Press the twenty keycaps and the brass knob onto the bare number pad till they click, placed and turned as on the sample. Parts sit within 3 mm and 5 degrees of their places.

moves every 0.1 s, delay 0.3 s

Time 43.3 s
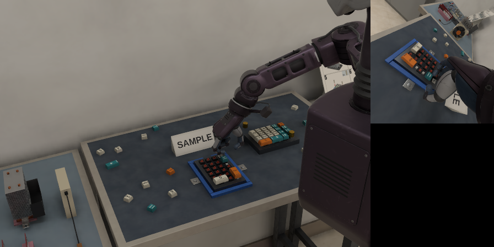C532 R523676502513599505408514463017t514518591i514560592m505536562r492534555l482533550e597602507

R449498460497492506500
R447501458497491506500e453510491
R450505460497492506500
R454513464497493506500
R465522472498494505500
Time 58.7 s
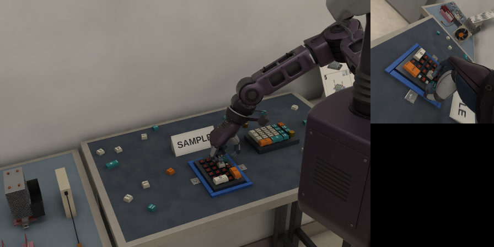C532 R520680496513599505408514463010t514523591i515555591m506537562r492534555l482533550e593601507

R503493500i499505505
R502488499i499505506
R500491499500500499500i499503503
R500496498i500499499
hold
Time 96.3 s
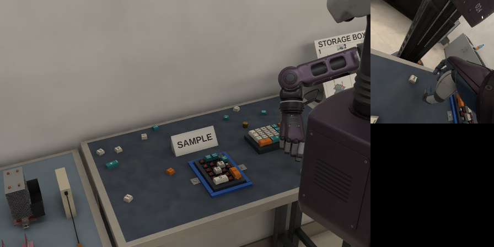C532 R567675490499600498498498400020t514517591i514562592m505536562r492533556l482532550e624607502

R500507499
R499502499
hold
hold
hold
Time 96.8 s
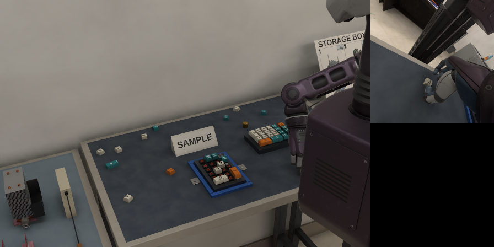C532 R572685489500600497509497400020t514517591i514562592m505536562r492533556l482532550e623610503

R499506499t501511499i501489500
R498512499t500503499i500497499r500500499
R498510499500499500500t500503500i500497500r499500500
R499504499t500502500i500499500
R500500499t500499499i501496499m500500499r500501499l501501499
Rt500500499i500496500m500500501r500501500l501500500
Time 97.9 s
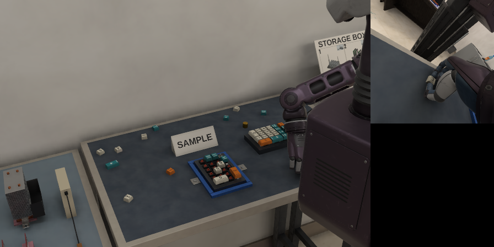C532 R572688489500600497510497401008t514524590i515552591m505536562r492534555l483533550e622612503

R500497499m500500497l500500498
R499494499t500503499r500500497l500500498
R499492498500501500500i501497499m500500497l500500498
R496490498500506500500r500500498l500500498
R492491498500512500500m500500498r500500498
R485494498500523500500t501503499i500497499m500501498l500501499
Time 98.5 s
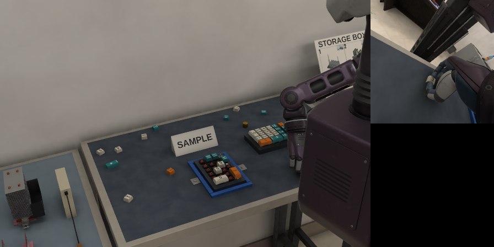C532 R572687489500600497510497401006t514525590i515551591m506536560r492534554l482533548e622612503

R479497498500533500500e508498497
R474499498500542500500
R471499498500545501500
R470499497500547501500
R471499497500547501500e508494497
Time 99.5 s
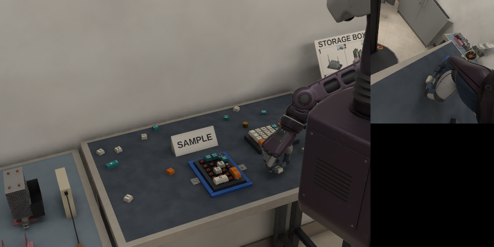C532 R552684487498600498417497444007t515525590i515551592m506537556r492534551l482534546e629608501

R480491497500531501500e503527497
R478490498501536500500
R474488499501542500500
R469488499501546501500
R468492498501548501500e446524510
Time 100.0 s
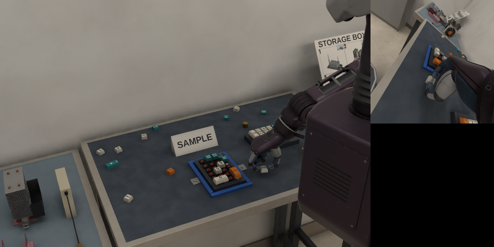C532 R543681486497600499400497492006t515525590i515551592m506537556r492534551l482534546e626611501

R472496497501543501500e440514509
R477498496500535501500e435481510
R482500496500528500500e427446507
R484500499501526499500
R485500500501526498500e427441487
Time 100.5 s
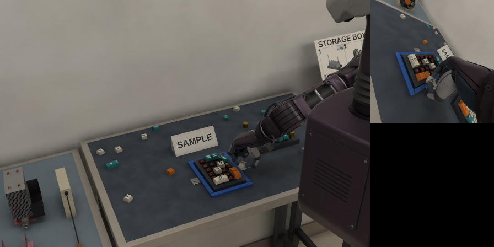C532 R529677485497600502422497562006t515525590i515551592m506537556r492534551l482534546e607623505

R487501500501523499500e441457483
R492503500501515499500e462475486
R497506498500507499500e481494492
R499504499500502500500e493500497
Re498501499
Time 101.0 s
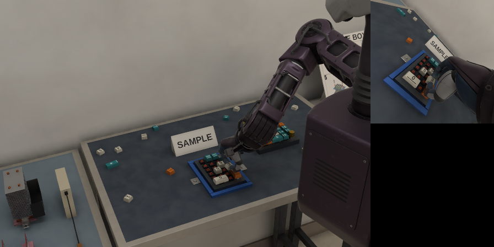C532 R521677485498600504456496590006t515525590i515551592m506537556r492534551l482534546e573598502

hold
hold
hold
R500502499500499500500e498498499
R501504499500497500500e498496499
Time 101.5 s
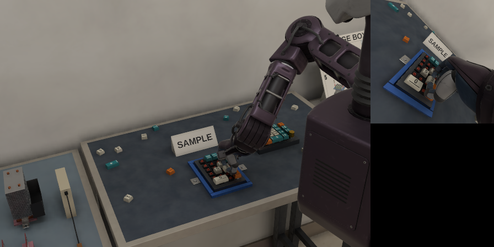C532 R520679485498600504462496592006t515525590i515551592m506537556r492534551l482534546e568597500

R501505499e495496497
R500505498e494497497
R499503498e494497497
Re498499499
hold
R500500499
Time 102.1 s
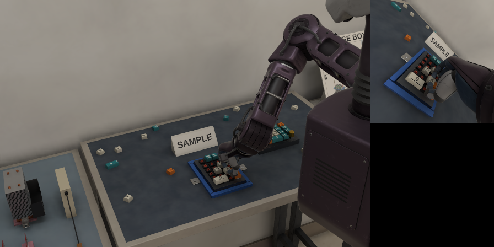C532 R520681485498600504460496591007t515525590i515551592m506537556r492534551l482534546e566595499

hold
hold
R500500499t499502499i500498499
Rt500500499i500499500
Rt500498500i500502500
R500499499t500496501i500503500
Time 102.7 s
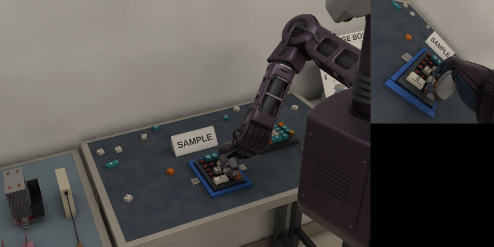C532 R520682485498600504460496591007t515525590i515551592m506537556r492534551l482534546e566595499

R500492499t500497501
R500485498499500499500t500501500i499503500m500500502r500500501l500500501
R503487493493500497500t500502500m500499504r500500502l500499502
R506494489488500494500i500501500m500499504r500500503
R506499489488500494500m500500503r500500502l501499502
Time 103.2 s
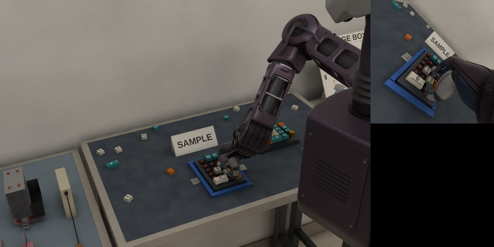C532 R520681485498600504460496591011t515522591i515554592m506537556r492534551l482534546e566595499

R504499492492500496500m500500502r500500502l500500501
R501499495496500498500l500500502
R500499497m500500501r500500501
Rr500500501
hold
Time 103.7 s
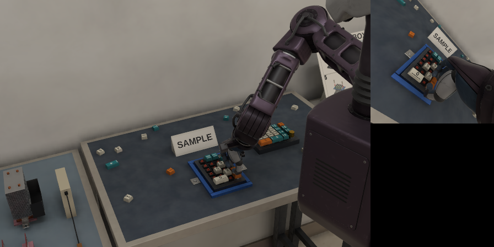C532 R523678481506599489460512591010t515524591i515555592m506537561r492534554l482533549e571591500

hold
R500505499499500501500e498502499
R500510499e496506499
R500514499e497510501
R499514499
R500512498
R500508497i499503503
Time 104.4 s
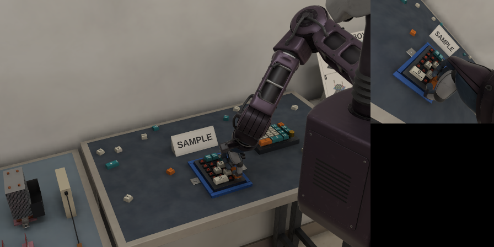C532 R523679480505599487460514591010t515524591i515555592m506537562r492534555l482533550e570591500

R501498497i499505505
R501489497i498506506
R500489498i499506505
Ri500501501
Ri500498499
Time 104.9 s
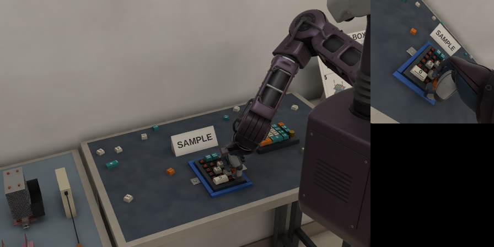C532 R523681481505599487460513591008t515524591i515553589m506537562r492534555l482533550e570593500

Ri500498498
hold
R501495501t499493500i499506499
R503486504501499500500
R510482515501498499500
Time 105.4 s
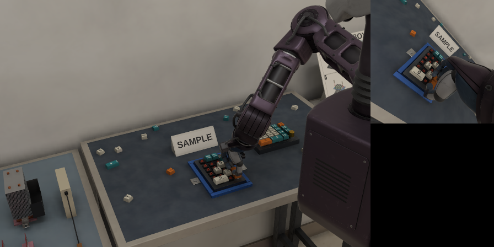C532 R523678480505599487460514591010t515524591i514556592m506537562r492534555l482533550e571591500

R520485530502495499500i500501500
R529491545503493499500e559501512
R535496553504492499500e572518512
R537499558505492498500e579530508
R538500558505492499500e574533499
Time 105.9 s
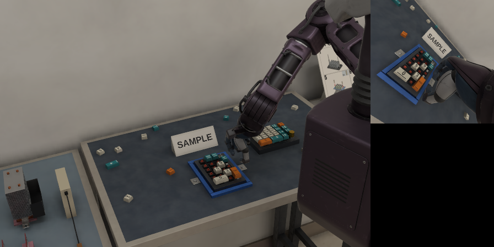C532 R528672489507599489456513589020t514517591i514562592m506537562r492534555l482533550e580586502

R538500559505491499500e569530492
R539499559505491499500
R538499559506491499500
R538499559506491499500e534510488
R538500558505491499500e525508490
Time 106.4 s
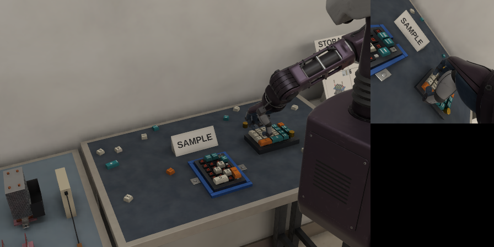C532 R547672519509600497444508582020t514517591i514562592m506537562r492534555l482533550e616598504

R539500559505491499500
R538499559505491500500e511507495
R537499559505491500500
R536504556505491500500
R533510552506492500500
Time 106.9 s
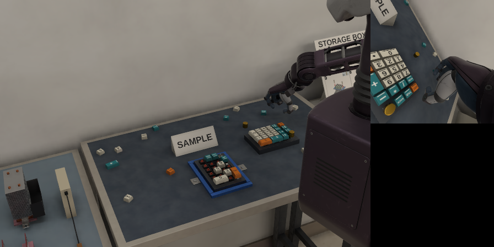C532 R566672550510599507432502573020t514517591i514562592m506537562r492534555l482533550e632602499

R525519541505494500500
R516527526503496500500
R507527512
R502521504
R499511500501499500500
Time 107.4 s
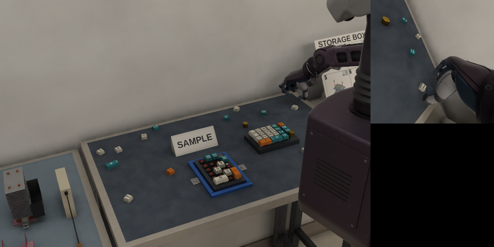C532 R582677576508599515423497564020t514517591i514562592m506537562r492534555l482533550e628609501

hold
hold
hold
hold
hold
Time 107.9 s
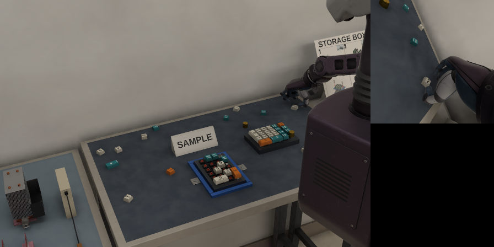C532 R584685578508598516422496563020t514517591i514562592m506537562r492534555l482533550e624616502

hold
hold
R499499498
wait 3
R500505497t501511499i501489500
R500511497500500499500t500503499i500497499r500500499l501500499
R500510497t500503500i500497500r499500500l501500500
Rt500501500i500499500r499500500
Rt500500499i501495499m500500499r500500499l500500499
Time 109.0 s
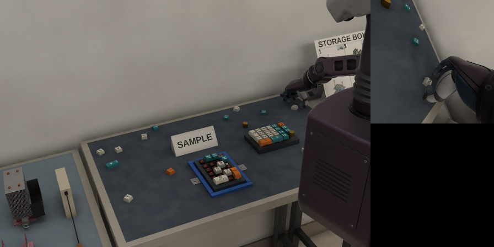C532 R584686577508598516422496563012t514521591i514556592m506537562r492534555l482533550e624616502

Rt501503500i501495500m500500501r501500500l500500501
Rt500504500m500500501l500500501
Rr500500501
Rt500501500
Rt500500499i500497499m500500499r500500499l500500499
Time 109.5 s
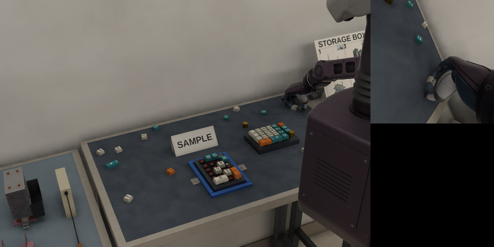C532 R584688577509598516422497562008t514524590i515552591m506536562r492534555l482533550e623618502

R499498499m500500497r500500498l500500498
R499497499t501502499i501496499r500500497
R499494499t501503499m500500497l501500498
R499491498500501500500m500500497r500500498l501500498
R495489493r500500498
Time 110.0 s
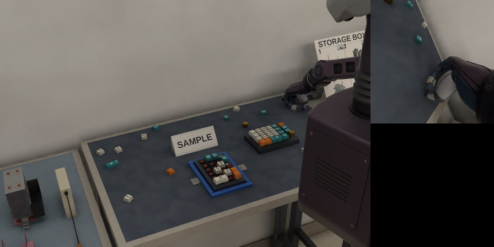C532 R584688577509598516422497562007t514524590i515551592m506537561r492534554l482533549e623618502

R490490486500502500500i500496498m500500498r500501498l500500498e508482498
R482492474500504500500
R476495464500505500500e511480497
R468492455499506500500
R464487450499508500500
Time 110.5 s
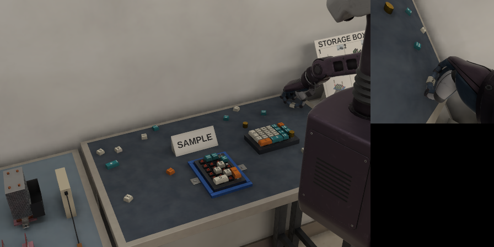C532 R581684574509598516423497564006t515525591i515551592m506537557r492534551l482533546e625613502

R461483448500509500500
R461484447501509500500
R460489445500508500500
R459494445500508500500
R459499445500508500500e468502512
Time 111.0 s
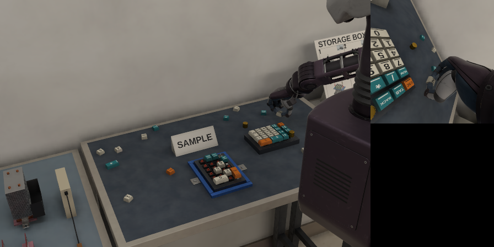C532 R565679551511598514432497573006t515525591i515551592m506537557r492535550l482533546e630607500

R459500445499508500500e460501513
R460500444499508500500e450502512
R460501444499509500500e443497511
R459500444500509500500
R459500444500508500500
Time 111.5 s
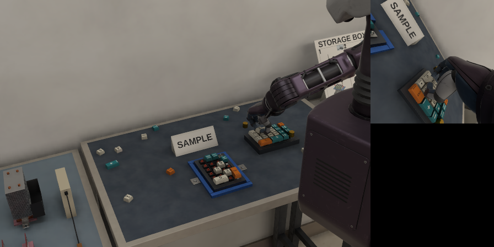C532 R545676524513598513443497582006t515525591i515550592m506537557r492535550l482533546e618608504

R461500446500508500500e404455485
R463499449500508500500e406453473
R468500455500507500500e425470469
R474501463499506500500e446486472
R484504476e466494480
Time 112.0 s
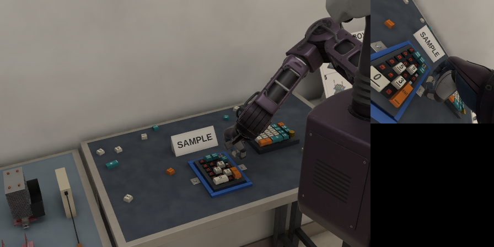C532 R525677496514598511455496589006t515525591i515550592m506537557r492535550l482533546e581600505

R492506488500502500500e480498487
R497506495e490501494
Re497501498
hold
hold
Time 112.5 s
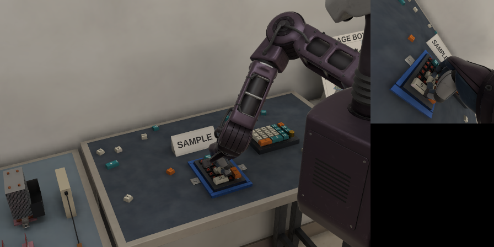C532 R516679483515598510462496592006t515525591i515550592m506537557r492535550l482533546e555591492

hold
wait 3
R501500499
hold
hold
hold
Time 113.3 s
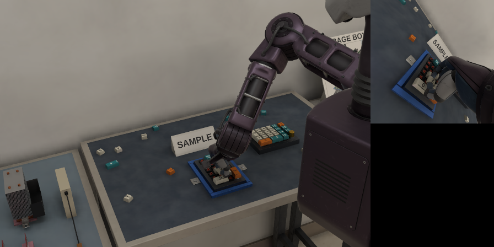C532 R516679483515598510462496592006t515525591i515550592m506537557r492535550l482533546e555592492

R499501500
R498501501500499500500
R499502500
Rt499503499l500501499
R500501499
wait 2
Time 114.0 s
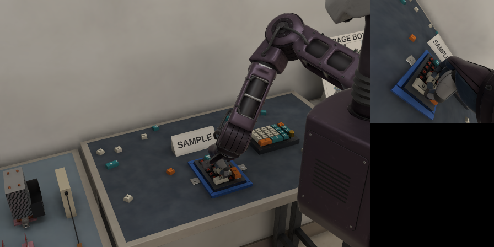C532 R516680483515598510461497592006t515525591i515550592m506537557r492535550l482533546e555592492

hold
Rt500501499i500498499
R500500499t501500500i500499500
Rt500498500i500502500
Rt500496500i500504500
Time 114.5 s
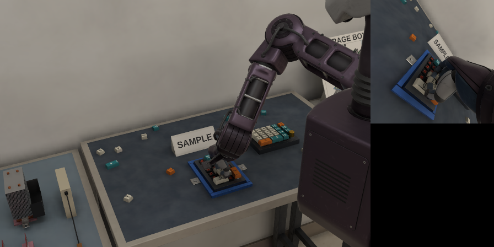C532 R516680483515598510461497592006t514525591i515550592m506537557r492535550l482534545e555592492

R500494499t499497500
R501489498499500499500t499500500i500503500m500500501r500500501l500500501
R504490493493501497500t500502500m500500503r500500502
R506496488488502495500m500500504r500500503l500500501
R506499488488502495500m500500504l500500501
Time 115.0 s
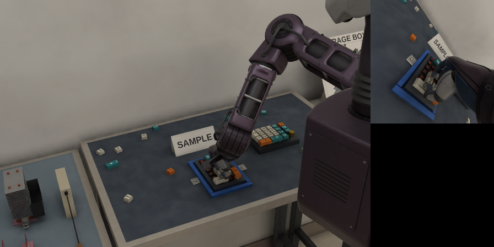C532 R516680483515598510461497592011t514521591i515554592m506537557r492535550l482534545e555592492

R504499491492501496500l500500501
Rr500500502l500500501
Rl500500501
Rm500500501l500500501
Rr500499501l501499503
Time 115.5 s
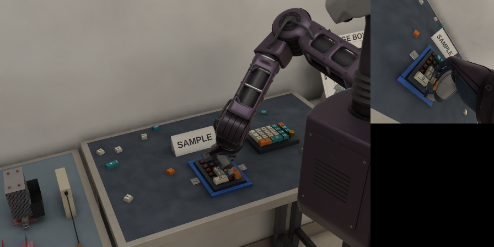C532 R519677479521598495463513592010t514523591i515555592m506536561r492535553l482534547e559590494

R500500499
R500503499499501500500l500500501
R500508499499502501500
R499512499500503501500e495508499
R499515499e493509498
R500514498
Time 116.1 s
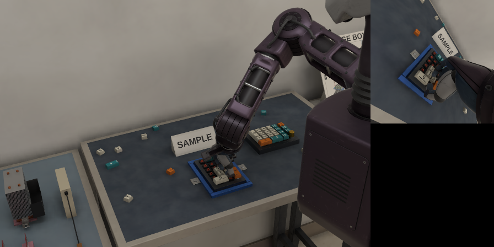C532 R519678479522597494464514592010t514523591i515555592m506536562r492534556l482533550e559590494

Ri499503503
R500504497
R500494497i498505506
R500489497
Ri499504504
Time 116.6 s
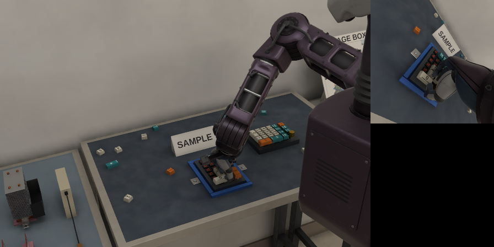C532 R518681479519598494466512593008t514523591i515553587m506536562r492534556l482533550e557593494

Ri500499500
R500499499i500498498
hold
R500498500t500495500i500504499
R502491503t499494500i499506500
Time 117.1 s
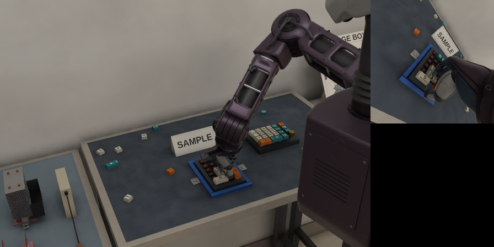C532 R518678479521598493466514593011t514523591i514557594m506536562r492534556l482533550e558590494

R504484508500501500500t500495500e511484502
R511483524501504502500e520481505
R518487541502507503500e532484511
R525493555502510504500e543492516
R528498561502511504500e546499516
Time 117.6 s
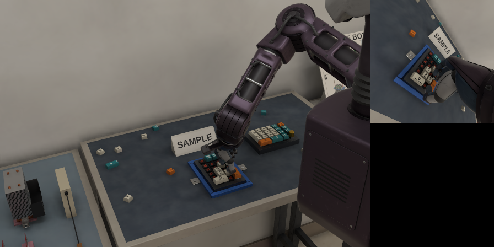C532 R519674481520598493467514593019t514518591i514561592m506536562r492534556l482533550e561588495

R529499564503511504500
R528499564504511504500e548514514
R527499563504511504500e546520512
R529500564504511504500e546526510
R528499564504511503500e538524506
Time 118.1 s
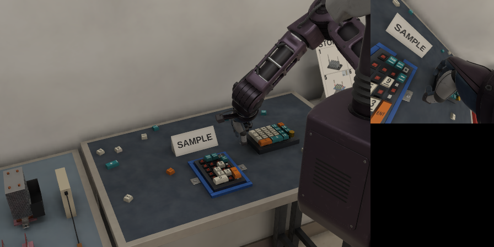C532 R532672511512599494483509598019t514517591i514562592m506536562r492534556l482533550e581584502

R529499565504511503500e529524504
R528499563504511503500e522523502
R528500563505511504500e516521501
R526507559505510503500e504519501
R522515551505509503500
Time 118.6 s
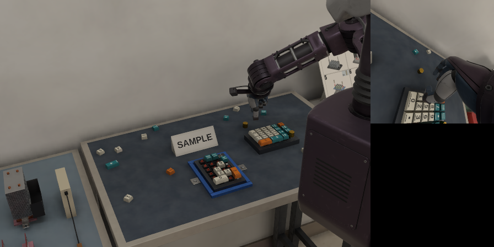C532 R546672544506600497501503600019t514517591i514562592m506536562r492534556l482533550e601595506

R514524536504507502500
R507528520
R502523508
R500515502
R499507499
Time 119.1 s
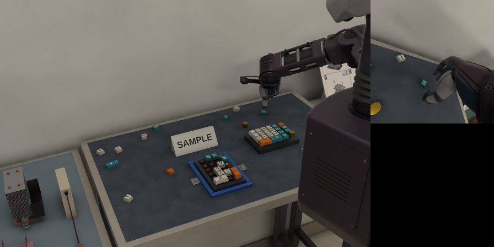C532 R557679569501600502517498599019t514517591i514562592m506536562r492534556l482533550e602605507

hold
hold
hold
R499499499500501500500
hold
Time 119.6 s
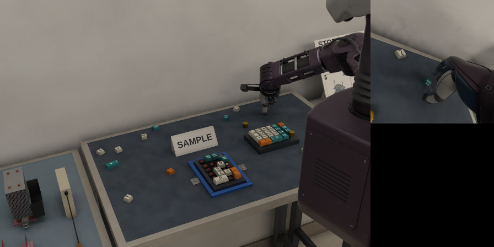C532 R557685571501600503517497599019t514517591i514562592m506536562r492534556l482533550e600610507

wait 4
R500498498
hold
hold
hold
R500506498t500506500i501493500
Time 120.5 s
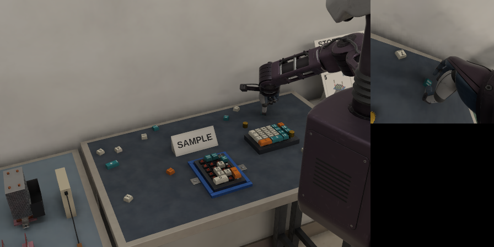C532 R557685571501600503518497598019t514517591i514562592m506536562r492534556l482533550e599610507

R500512498501500500500t500505500i500498499
R500510498t500503499i501497498m500500498r500500498l500500499
Rt501507500i501495500m499500500r499500500l500499501
R500499498t500501500i500496501
Rt500501500i500496501m500500501r500500501
Rt500501500i500496500
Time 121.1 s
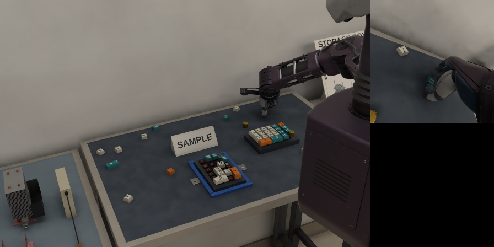C532 R557688570501600504518496598013t514522591i514558591m506536562r492534555l482533549e599612507

Rt500502500
Rt500503500
Rt500500499i500498499l501501499
R500498499t501501498i501497498m500500498r500500498l501501498
R500496499t501502498i501496498m500500497
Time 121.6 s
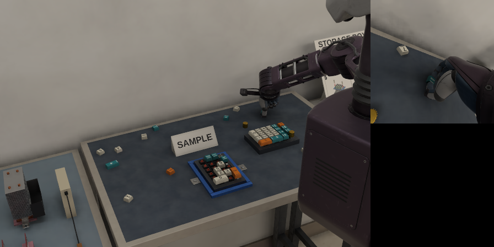C532 R557688570501600504518496598006t514525591i515552592m505536562r492533556l482532550e599612507

R500493499r500500497l500500498
R499491498m500500497l500500498
R495490493500498500500r500500498l500500498
R490490485500497500500m500500498r500501498e504489500
R481491471500494500500e504486500
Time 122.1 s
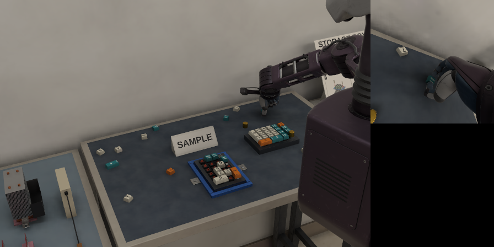C532 R557687570501600504518496598006t515525590i515551592m505536560r492533554l482533548e599612507

R472492459500491500500e503487500
R466489450500489500500e499489500
R463485446500489500500e495488500
R462486444499488500500e490489500
R461491443499488500500e483494500
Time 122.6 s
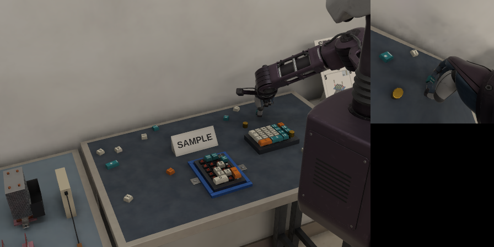C532 R550683560500600504510496599006t515525590i515551592m505536557r492534551l482533546e601607507

R460495442499488500500e476495499
R460498441500488500500
R461499442500487500500
R461498442500487500500
R461499443499488500500e458492492
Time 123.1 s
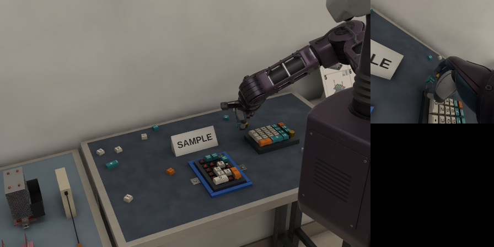C532 R532677533499600504490496599006t515525590i515551592m505536557r492534551l482533546e594602507

R463499445499489500500e453489488
R469500454500490500500e459488487
R477502465500492500500e467492487
R487504480e479495491
R494506490
